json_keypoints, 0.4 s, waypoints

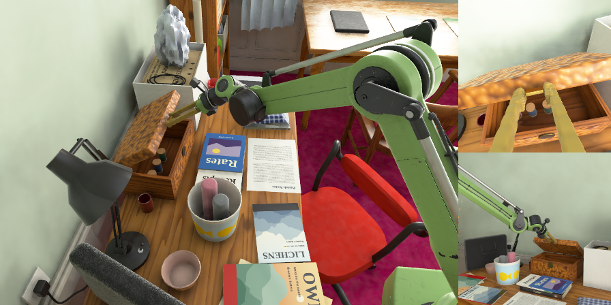R 821 -624 261, 82 -5 -58, -6 -100 0, 29. Camera 536 238 1006, 7 -69 -72, -100 -10 0
{"arm": {"points": [723.2, -618.0, 330.2, 822.6, -599.0, 261.1, 819.6, -648.3, 260.9]}}

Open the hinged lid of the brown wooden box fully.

{"arm": {"points": [796.8, -620.9, 388.4, 897.7, -605.4, 321.7, 895.0, -648.8, 321.8]}}
